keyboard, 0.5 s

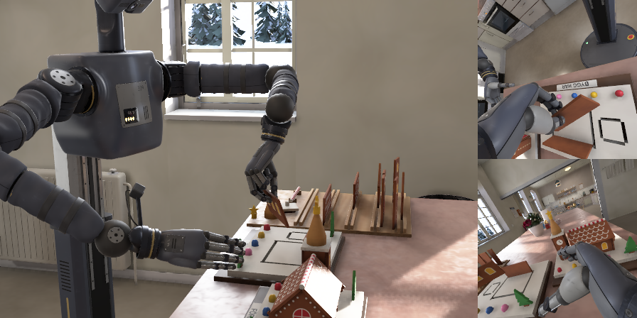R -53 456 1210, 57 44 69, 81 -20 -55, 96, tips 15 -12 123, 21 106 124, 4 106 125, -13 107 122, -28 104 102. L 73 423 1476, 37 93 -9, 90 -33 29, 1, tips 15 -40 125, 24 -55 125, 6 -56 125, -10 -43 56, -22 -42 51. Base. Camera 1480, 0 22 98, 100 2 0

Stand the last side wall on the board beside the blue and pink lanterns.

L> a31 f47 s31 e31 l3 x1
